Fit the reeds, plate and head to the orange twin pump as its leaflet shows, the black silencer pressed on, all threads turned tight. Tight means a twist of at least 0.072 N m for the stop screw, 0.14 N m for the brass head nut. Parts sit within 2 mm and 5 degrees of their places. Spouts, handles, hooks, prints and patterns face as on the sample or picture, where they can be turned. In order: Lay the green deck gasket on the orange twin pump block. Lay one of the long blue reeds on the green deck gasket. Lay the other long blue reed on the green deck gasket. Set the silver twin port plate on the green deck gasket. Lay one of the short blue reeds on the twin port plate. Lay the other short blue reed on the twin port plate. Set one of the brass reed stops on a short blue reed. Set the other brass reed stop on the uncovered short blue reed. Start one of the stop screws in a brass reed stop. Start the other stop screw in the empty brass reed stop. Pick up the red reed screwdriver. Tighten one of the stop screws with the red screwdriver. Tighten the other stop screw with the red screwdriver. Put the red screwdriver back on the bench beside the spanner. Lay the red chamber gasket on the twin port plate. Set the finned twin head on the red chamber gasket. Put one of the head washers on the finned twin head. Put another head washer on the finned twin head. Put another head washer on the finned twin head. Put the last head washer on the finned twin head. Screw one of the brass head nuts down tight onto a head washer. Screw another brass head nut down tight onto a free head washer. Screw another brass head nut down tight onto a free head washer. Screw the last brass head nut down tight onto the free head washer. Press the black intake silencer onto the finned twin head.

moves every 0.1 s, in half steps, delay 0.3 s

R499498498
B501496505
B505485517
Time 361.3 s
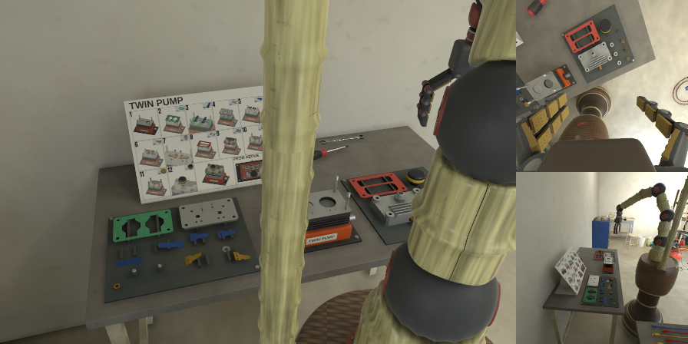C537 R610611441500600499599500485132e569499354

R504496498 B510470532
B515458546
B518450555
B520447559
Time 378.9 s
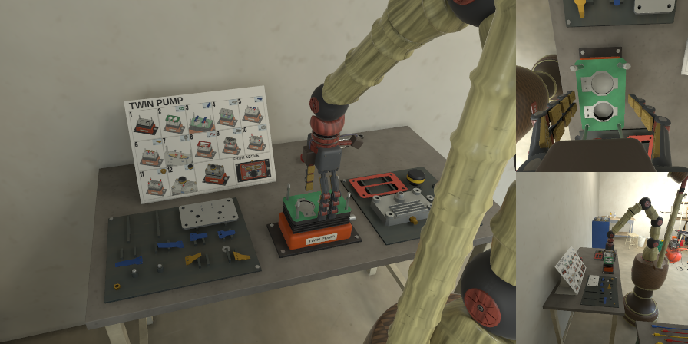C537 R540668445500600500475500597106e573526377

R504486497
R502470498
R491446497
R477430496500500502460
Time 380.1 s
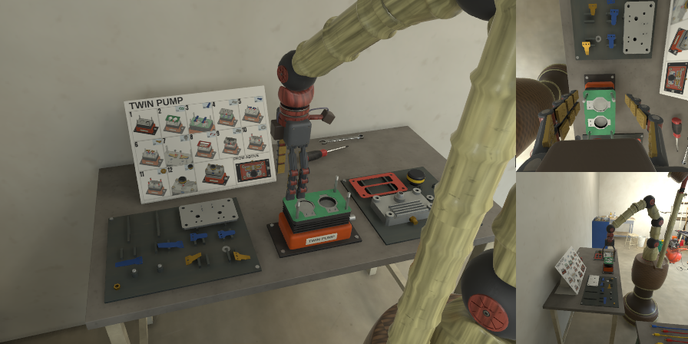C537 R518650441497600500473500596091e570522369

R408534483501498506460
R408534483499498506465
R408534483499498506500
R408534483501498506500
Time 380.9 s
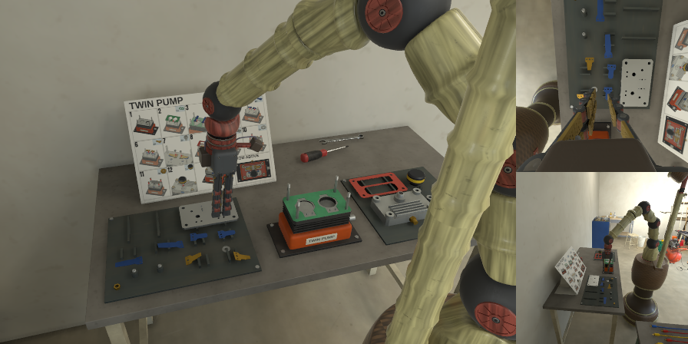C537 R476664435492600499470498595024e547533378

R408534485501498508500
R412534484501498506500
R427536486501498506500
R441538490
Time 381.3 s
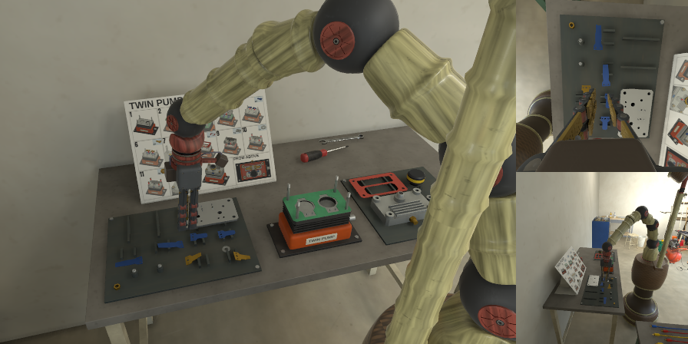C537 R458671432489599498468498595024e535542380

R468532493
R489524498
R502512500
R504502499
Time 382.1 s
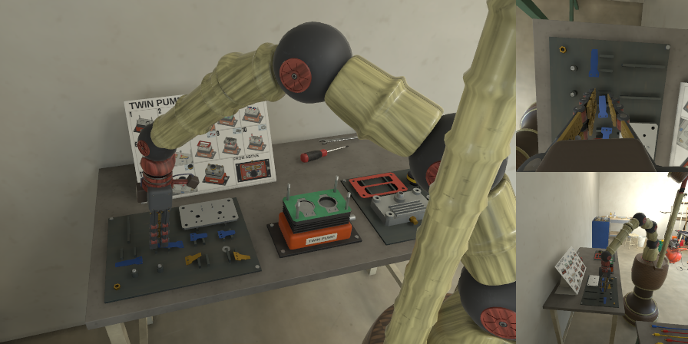C537 R440683429486599499467496594024e522554382

R500508498
R499512496500498500500
R498514498
R500512498
R500508498
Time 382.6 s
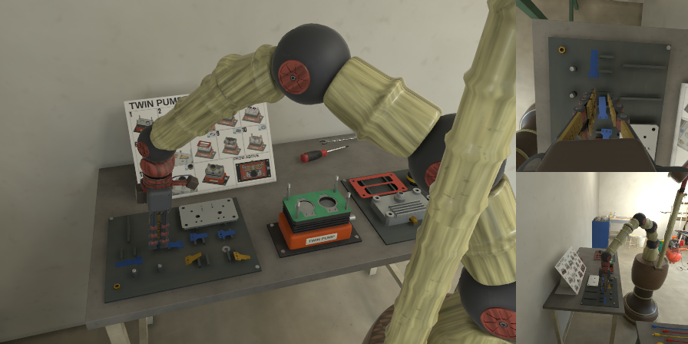C537 R439685429486599499467496594024e521554383

R502502498500500502500
hold
hold
R502496500500500500487
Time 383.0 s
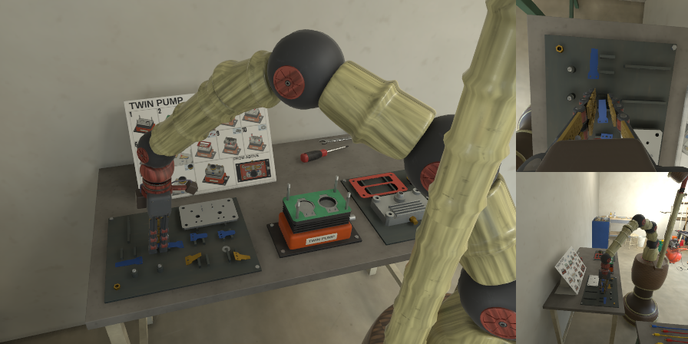C537 R438688429486599499466496594024e520556383

hold
hold
hold
hold
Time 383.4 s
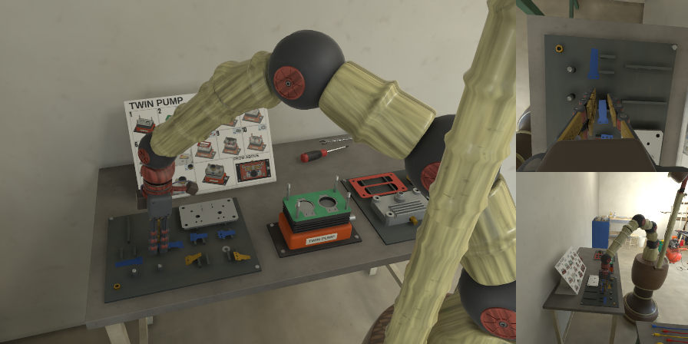C537 R439688429486599499466496594024e520557383

hold
hold
hold
R504482497
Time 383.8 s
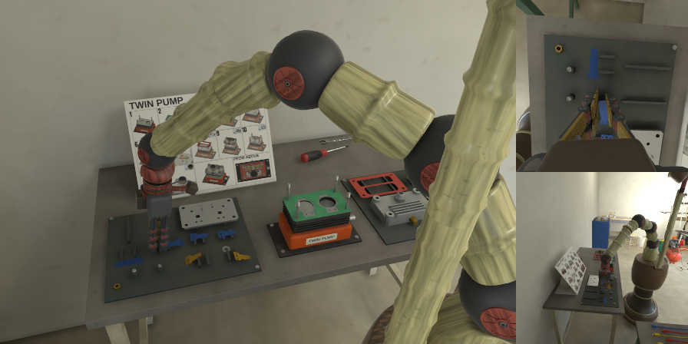C537 R438688429486599499466496594014e520557383

R508466499500502500500
R527448506498514500500
R553440511495528497500
R576442518495540497500
R590450519493548495500
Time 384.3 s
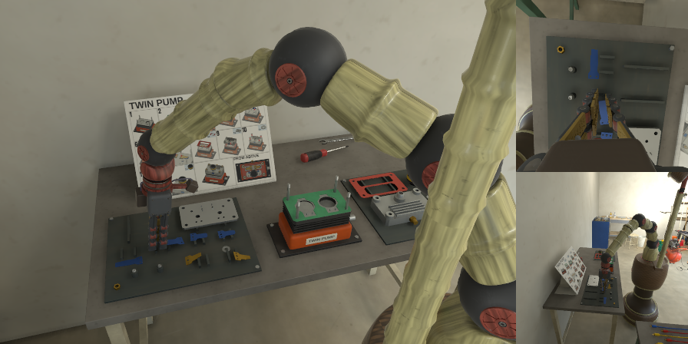C537 R439685429486599499467496594014e521555383

R599454522493552493500
R599454524493552493500
R599454522495552495500
R599454522495554495500
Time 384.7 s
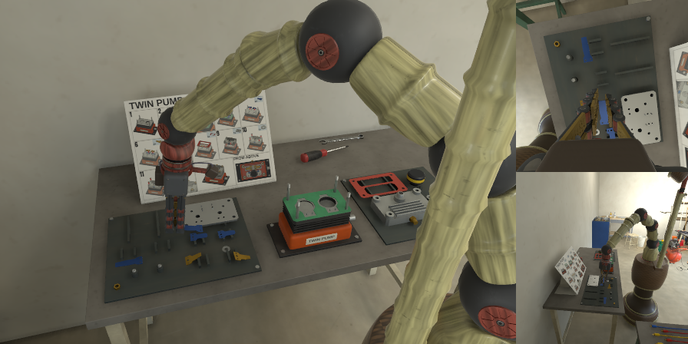C537 R451675432487599499489499599014e532544381

R599454524495554493500
R599454524495552493500
R599454524497552492500
R601454524497554492500
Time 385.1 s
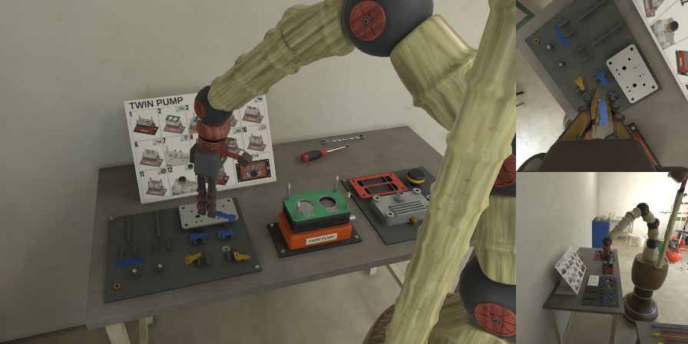C537 R475665438490599499533504594014e545535380

R601456524497554492500
R601458524497554494500
R602468526499554494500
R604480525499554492500
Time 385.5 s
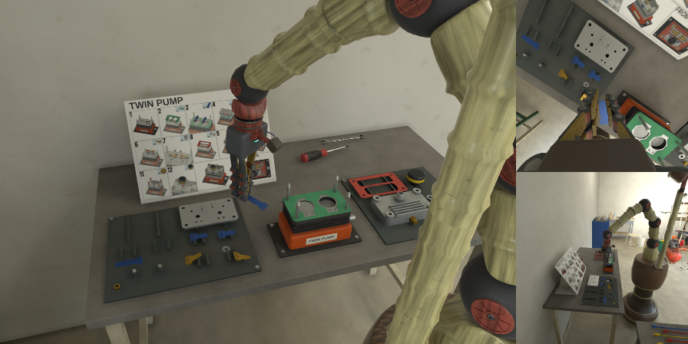C537 R496656443494600499567505574014e558528377

R601500522499552492500
R588520520499548494500
R557538513499536496500
R527550506499520496500
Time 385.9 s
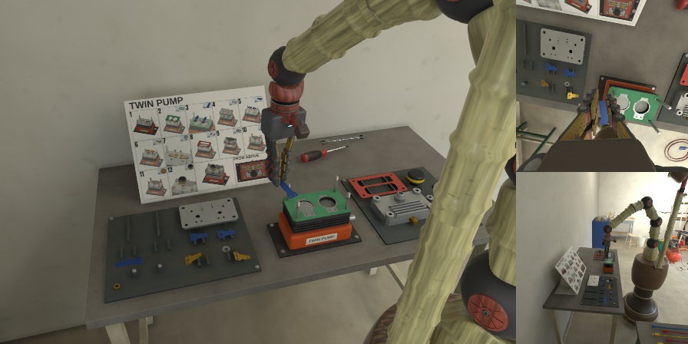C537 R518649448497600499591503542014e568523374

R508546501502508498500
R504532499
R504514497
R504502497500500500500
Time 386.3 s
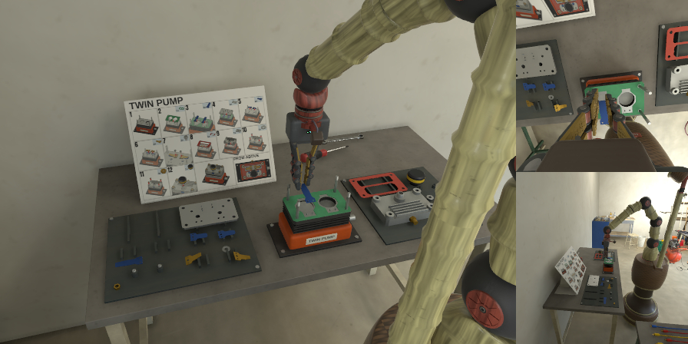C537 R530656451499600499599501517014e570525378

hold
hold
hold
hold
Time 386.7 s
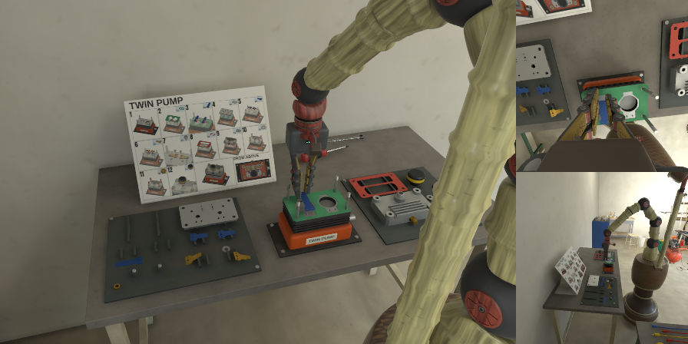C537 R531662451500600499599500515014e569526379

hold
R500496498
hold
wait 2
R504498497
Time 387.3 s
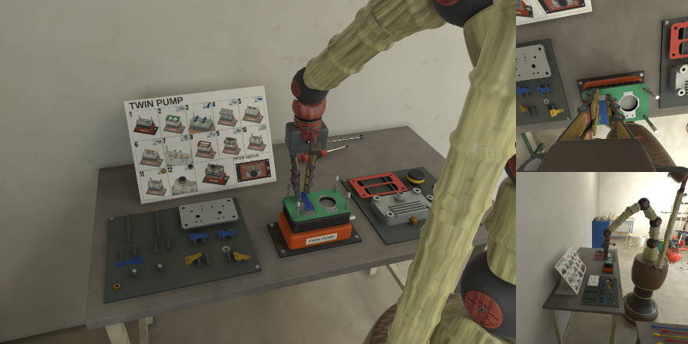C537 R530662451500600499599500515014e569527380

R506502497
R506506497
R504508497
R502508498
R502506498
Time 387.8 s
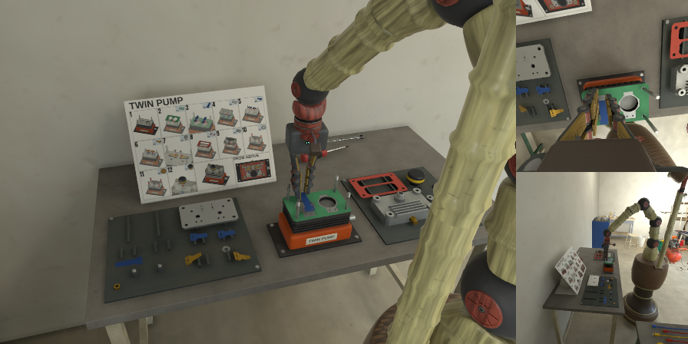C537 R531663451500600499599500515014e569527380

R502506498
R504506497
R504504497
hold
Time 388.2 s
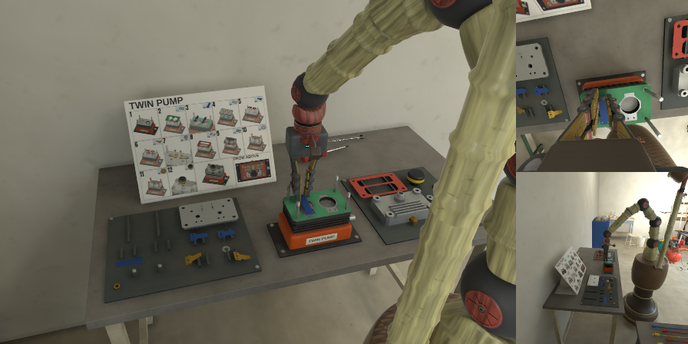C537 R531665451500600499599500515014e569527381

hold
R502496498500500500511
hold
hold
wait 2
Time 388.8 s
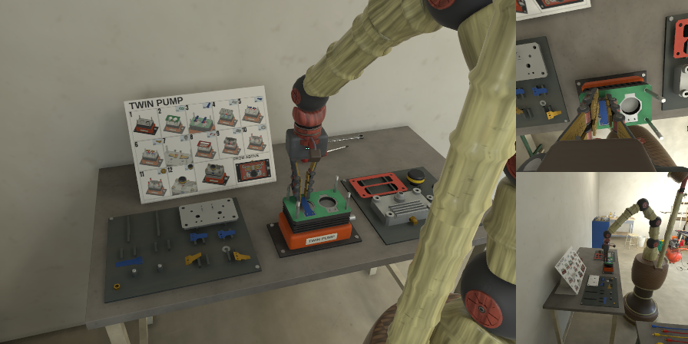C537 R531666451500600499599500515014e568528381

hold
hold
hold
hold
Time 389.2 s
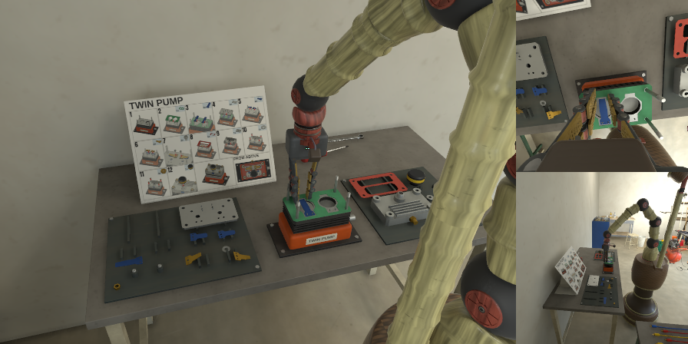C537 R531666451500600499599500515025e568528381

hold
R502484500
R502468500
R502442498
R499422496500502500500
R485412492500506500500
R463418488500514500475
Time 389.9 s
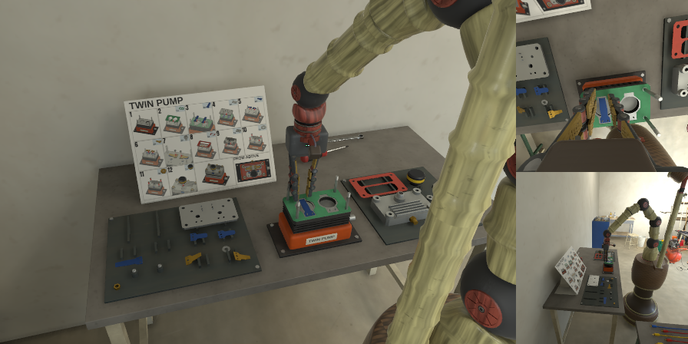C537 R531663451500600499599500515025e569527380

R436450478500528500500
R414484470500538500500
R405512467498542500500
R406524469498542502500
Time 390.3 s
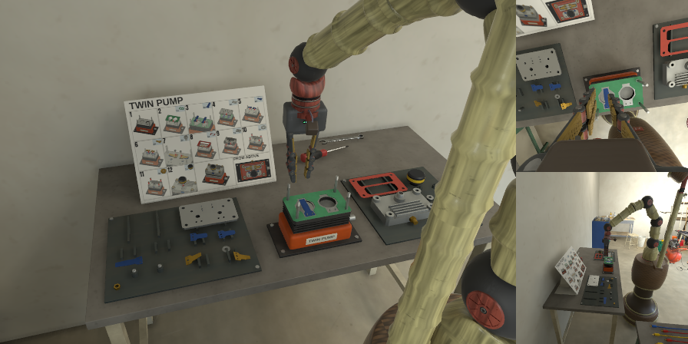C537 R527646450500600500600500510025e572522372

R410532468500542502500
R412534468500542502500
R412536468500542502500
R410538468500542502500
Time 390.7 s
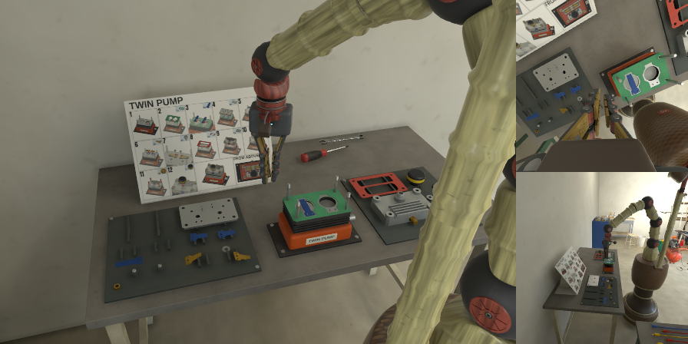C537 R507647444501600499598499480002e563524373

R410538470500542502500
R410538470500540502500
R410536470501540504500
R410536468501542504500
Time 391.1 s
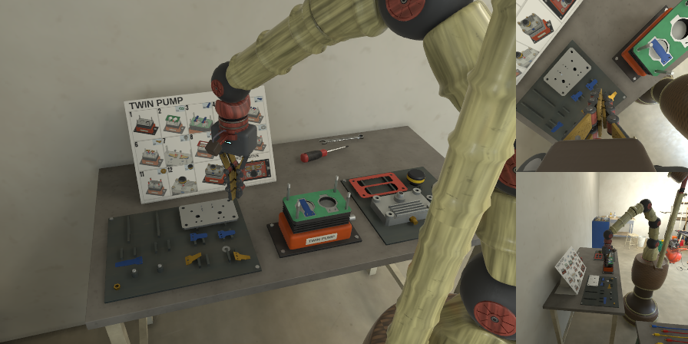C537 R487656437501600500587499450000e551530376

R412536468500542502500
R412538468500542502500
R410538470500542502500
R412538472501542504500
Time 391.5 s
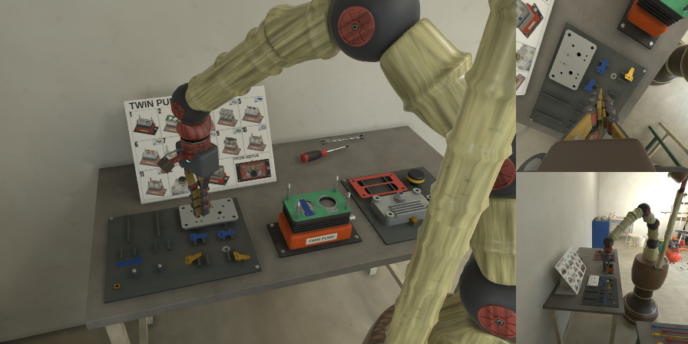C537 R467664431501600500568499426000e537538378

R423540474503540504500
R436544478502536502500
R457546485500522502500
R478548491
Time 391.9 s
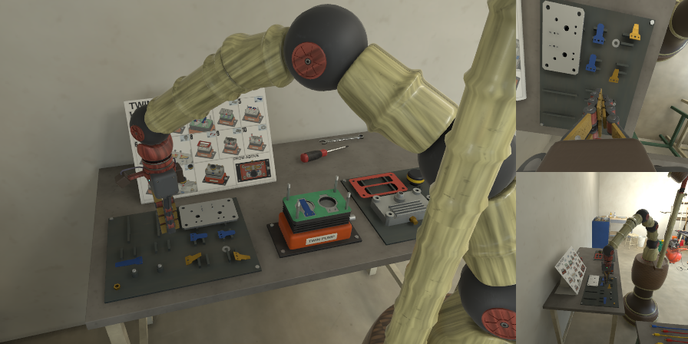C537 R447673425501600500541499409000e524548378

R493540495
R500528498
R502512498
hold
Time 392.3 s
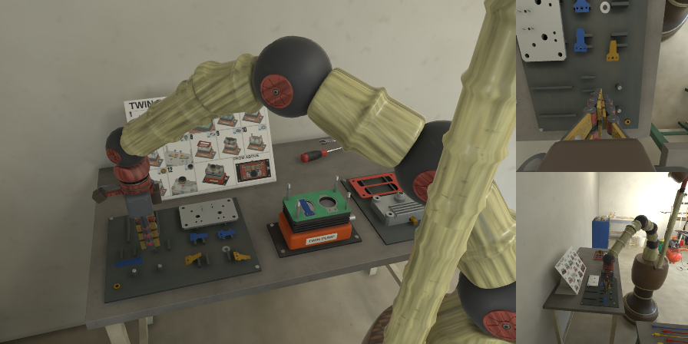C537 R436683422502600500525500403000e515558378

hold
hold
R502504500
R502510502
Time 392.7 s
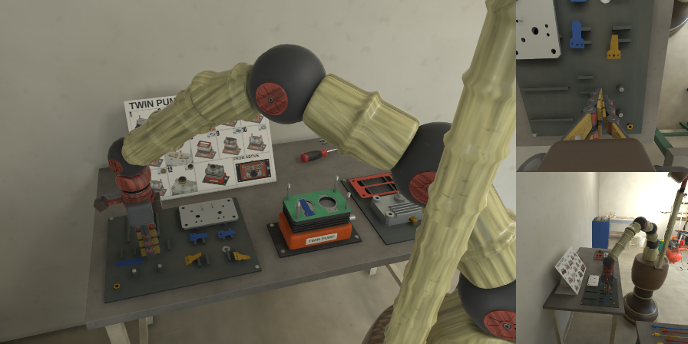C537 R436688421501600500525500403000e513560379

R502514502
R502512500498502502500
R502512498
R504508497
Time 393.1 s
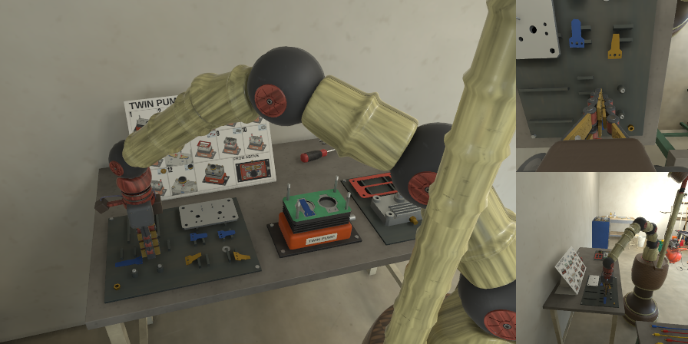C537 R436690422501600500525500403000e513561379

hold
hold
R497500496
R491502493
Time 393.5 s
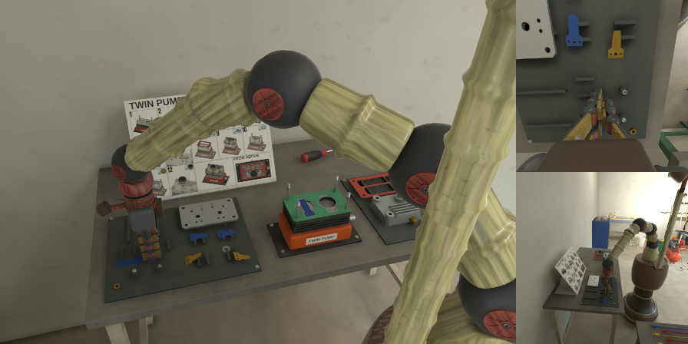C537 R436692422500600499525499403000e512562380

R482502491
R476502490
R472502489
R472500489
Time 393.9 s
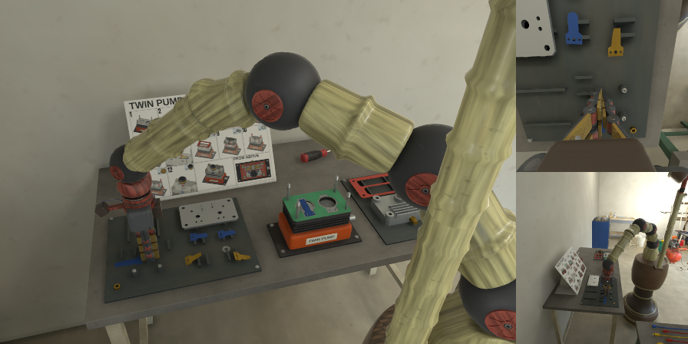C537 R435692421500600500525500403000e512563380

R476500490
R478500489
R485500492
hold
